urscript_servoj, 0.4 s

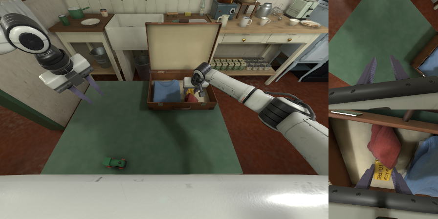R joints 62 22 -70 64 -133 67 42, 662 -170 24, 41 0 -91, 0 100 0, 52. L joints 120 61 -121 112 94 -74 97, 463 303 201, 18 0 -98, 75 -65 14, 45. Torso joints 402. Base. Head 0 55. Camera 142 0 560, 57 0 -82, 0 -100 0
servoj([1.0737, 0.3894, -1.2257, 1.1231, -2.3232, 1.1737, 0.7389]) # right
rq_move(152) # right
servoj([2.0929, 1.0667, -2.1128, 1.9551, 1.6396, -1.2894, 1.6977]) # left
rq_move(166) # left
set_torso([0.402])
set_base([0.000, 0.000, 0.0000])
set_head([0.0000, 0.9601])

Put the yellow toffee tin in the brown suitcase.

servoj([1.0724, 0.3891, -1.2260, 1.1219, -2.3236, 1.1716, 0.7390]) # right
rq_move(124) # right
